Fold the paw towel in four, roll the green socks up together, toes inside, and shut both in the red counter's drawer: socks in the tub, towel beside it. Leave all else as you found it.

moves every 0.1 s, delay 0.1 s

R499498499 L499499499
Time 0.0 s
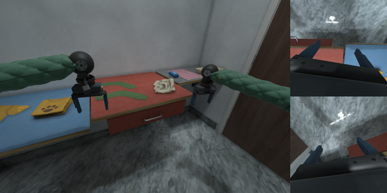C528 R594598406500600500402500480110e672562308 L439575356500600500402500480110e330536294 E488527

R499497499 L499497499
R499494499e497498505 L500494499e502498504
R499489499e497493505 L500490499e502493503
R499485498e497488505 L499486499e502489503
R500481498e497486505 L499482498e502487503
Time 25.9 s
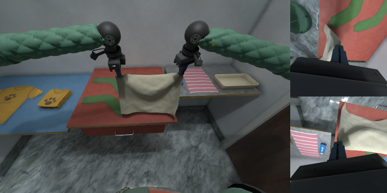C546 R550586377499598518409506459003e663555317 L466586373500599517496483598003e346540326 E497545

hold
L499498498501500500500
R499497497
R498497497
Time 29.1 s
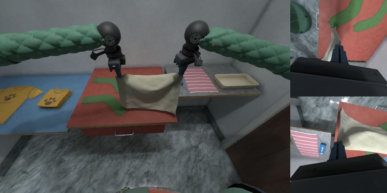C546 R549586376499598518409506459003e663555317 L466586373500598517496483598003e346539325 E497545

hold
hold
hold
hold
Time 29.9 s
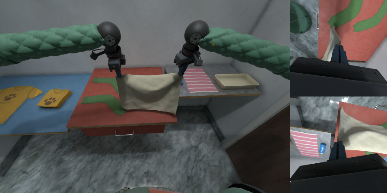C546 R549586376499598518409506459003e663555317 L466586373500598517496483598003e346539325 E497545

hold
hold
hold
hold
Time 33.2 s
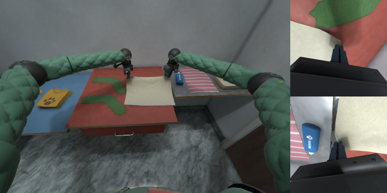C546 R552641446499599517409507459003e634577338 L466639442499599517495483598003e376564344 E497545

hold
L499499499
hold
R499499500
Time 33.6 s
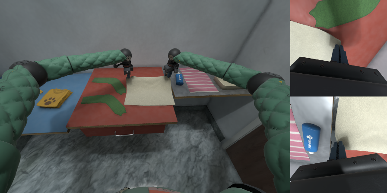C546 R552641446500598517409507459003e634577339 L466639442499598518495482598003e376565345 E497545

R499499501 L498500499
hold
L499499499
hold
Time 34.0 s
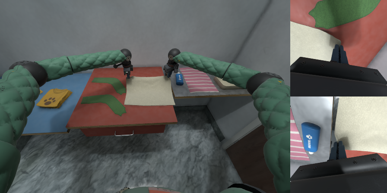C546 R552641446500598517409507459003e634577339 L466640442499598517495483598003e376565345 E497545

hold
hold
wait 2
R500498489 L499498491501501500500
R500498479501501500500 L499499482
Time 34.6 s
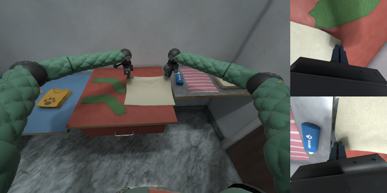C546 R552641446500598517409507459003e634577339 L466640442499598517495483598003e376565345 E497545

R502498466503502500500 L500499472503502500500
R501497457503502500500 L500500465503503500500
R502498452503503500500 L500500461503503500500
R501499453503503500500 L500501461503503499500e485504490
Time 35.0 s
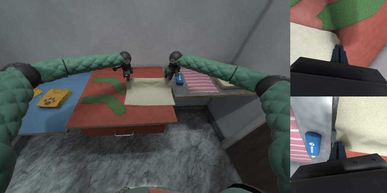C546 R553641434500598520408508461003e642577332 L466640432499598521498479598003e369565341 E497545

R501501453503503500500 L500502461503503499500e484503489
R501502454503502500500 L500504462503502500500e486503490
R500507454504501500500 L500508460504502500500
R500511455505501500500 L500512459505501500500
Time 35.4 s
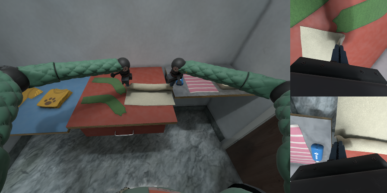C546 R553642416501597525407510465003e652578324 L466641417501597525501475597003e360566336 E497545

R499516456505501500500 L498517459506501500500
R499519460506500500500 L499520461506501500500
R499522465507500500500 L498523465507500500500
R499522471507500500500 L499522471507500500500
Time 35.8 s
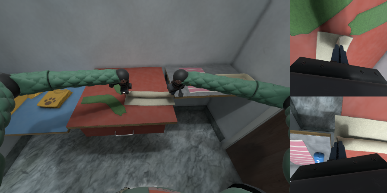C546 R553648399501594533406513467003e660581315 L466648401501594533503467594003e353570330 E497545

R499519479506500500500e503509492 L499519478507500500500e496514494
R499515485505500500540 L499514485505500500540
R499508491503500500540 L499509491503500500540
R499502496501500500540 L499503496501500500540
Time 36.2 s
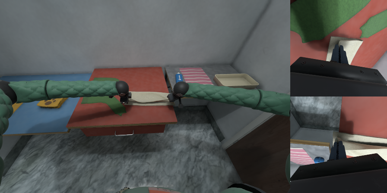C546 R553656390501591541406515468003e663585310 L466656392501591541503459591003e350575327 E497545

R500498499500500500533 L499498499501500500540
hold
hold
R499498499
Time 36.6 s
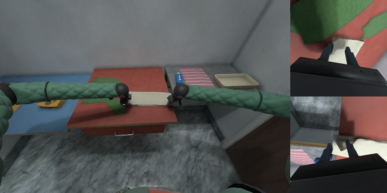C546 R553657389501591542406515468044e663585309 L466657391501591542503458591045e350576326 E497545

hold
hold
hold
L500499499
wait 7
R499489495498500500500 L499490496497500499500
R498479491495500500500 L499479492494501499500
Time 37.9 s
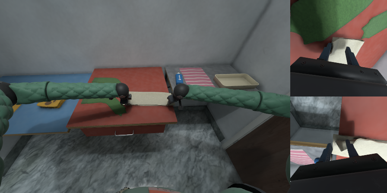C546 R553657389501591542406515468044e663585309 L466657391501591542503458591045e350576326 E497545

R494466487491500500500 L499466489490502500500
R487460484488501500500 L499461490486506501500
R471466488490503501500 L500467501486514501500
R456480492495505501500 L500480513488522500500e505482508
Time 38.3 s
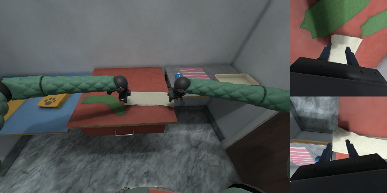C546 R551646385501595532406511467044e663580312 L466646388502595530506470595045e349569327 E497545

R445491497498507501500 L499491522490527499500
R440495499500507502500 L499495527491529499500
R440497499501507502500 L500498527491530499500
R441497498501507502500 L501497526492530499500
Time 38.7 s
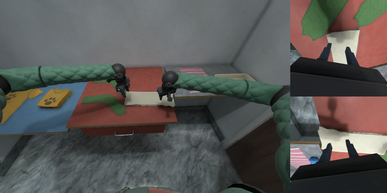C546 R531641383501596527403508475044e649584326 L466641396509599513539484591045e351563330 E497545

R442496498501508502500 L500496526492530499500
R442496498502507502500 L500496526492530499500e527502520
R441497498502507502500 L499496527492531500500e531501522
R441498499501507502500 L499496527493531500500e533503522
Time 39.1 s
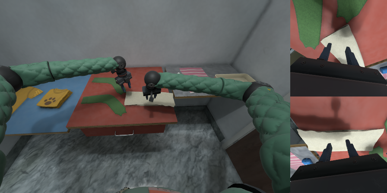C546 R508640383501596529401506486044e629589339 L467640407513599495573494568045e359563335 E497545

R442497500501507503500 L499496527493530499500e537506523
R442497499501507503500 L499497527492530499500e541506524
R442497498502507502500 L499496527492530500500e544504524
R445498498502507502500 L499497526493529500500e546504524
